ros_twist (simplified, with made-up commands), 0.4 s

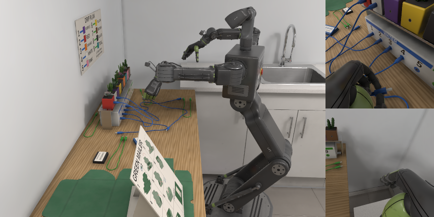R 430 -299 198, 11 41 -91, 96 -27 0, 96, tips 15 -12 123, 21 106 124, 4 106 125, -13 107 122, -28 104 102. L 551 157 55, 43 -14 -89, 3 -98 17, 1, tips 17 -34 106, 19 -56 107, 7 -45 63, -10 -43 56, -22 -42 51. Base. Camera -227 1676 764, 37 -83 -41, -92 -40 -1

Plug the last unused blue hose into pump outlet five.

right_twist: {linear: {x: 0.000, y: -0.001, z: 0.000}, angular: {x: 0.00, y: 0.00, z: 0.00}}
right_gripper: {position: 0.096}
right_thumb: {thumb_x: 0.000, thumb_y: 0.000, thumb_z: 0.000}
right_index: {index_x: 0.000, index_y: 0.000, index_z: 0.000}
right_middle: {middle_x: 0.000, middle_y: 0.000, middle_z: 0.000}
right_ring: {ring_x: 0.000, ring_y: 0.000, ring_z: 0.000}
right_little: {little_x: 0.000, little_y: 0.000, little_z: 0.000}
left_twist: {linear: {x: 0.130, y: 0.040, z: -0.079}, angular: {x: -0.06, y: 0.01, z: 0.45}}
left_gripper: {position: 0.000}
left_thumb: {thumb_x: 0.000, thumb_y: 0.000, thumb_z: 0.000}
left_index: {index_x: 0.000, index_y: 0.000, index_z: 0.000}
left_middle: {middle_x: 0.000, middle_y: 0.000, middle_z: 0.000}
left_ring: {ring_x: 0.000, ring_y: 0.000, ring_z: 0.000}
left_little: {little_x: 0.000, little_y: 0.000, little_z: 0.000}
cmd_vel: {linear: {x: 0.000, y: 0.000}, angular: {z: 0.000}}
